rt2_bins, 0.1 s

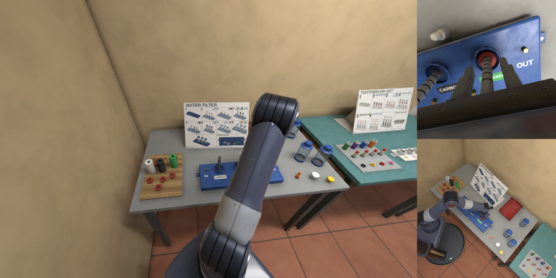R 255 -468 76, 1 0 -100, -54 -84 0, 47. Base. Camera 6 99 731, 58 -46 -67, -63 -78 0

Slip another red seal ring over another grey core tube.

0 128 128 144 128 128 128 147 128 128 128
